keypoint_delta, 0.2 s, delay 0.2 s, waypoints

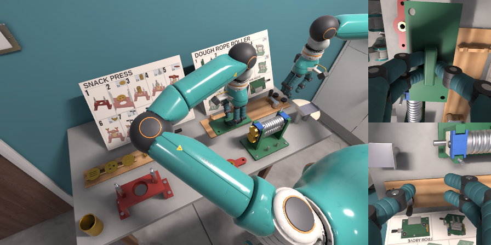R 393 519 593, -2 100 -2, -91 -3 -41, 34, tips 0 -26 146, 12 25 147, -12 25 147. L 137 519 465, 1 100 1, -41 0 91, 8, tips 0 13 145, 12 -12 146, -12 -12 146. Base. Camera 726, -4 75 66, 100 5 0

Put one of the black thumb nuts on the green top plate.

R541507587497500496504500500t500500500i500500500m500499500 L600498522504500497498501511t500475487i500520490m500520490 B500500500
